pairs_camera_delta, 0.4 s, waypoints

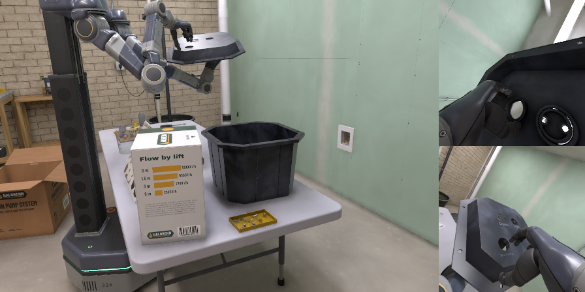R -165 -479 1505, 24 72 66, 49 -67 56, 69, tips 15 5 125, 24 89 126, 6 89 125, -10 40 67, -22 39 60. L -45 -538 1669, -12 -85 -51, -64 46 -62, 43, tips 11 -18 124, 22 -78 125, 5 -74 125, -10 -43 56, -22 -42 51. Base. Camera 1107, -4 -96 -28

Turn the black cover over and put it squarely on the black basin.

R: position x=-10 y=+5 z=+15 rotation rx=+0.3 ry=+1.7 rz=+3.1 grip=+1 thumb thumb_x=+0 thumb_y=+0 thumb_z=+0 index index_x=+0 index_y=+0 index_z=+0 middle middle_x=+0 middle_y=+0 middle_z=+0 ring ring_x=+0 ring_y=+0 ring_z=-1 little little_x=+0 little_y=+0 little_z=+0 | L: position x=-1 y=-2 z=-1 rotation rx=+0.0 ry=-0.6 rz=-0.6 grip=-15 thumb thumb_x=-4 thumb_y=-38 thumb_z=-13 index index_x=-2 index_y=+18 index_z=-3 middle middle_x=+1 middle_y=+19 middle_z=-7 ring ring_x=+0 ring_y=+0 ring_z=+0 little little_x=+0 little_y=+0 little_z=+0
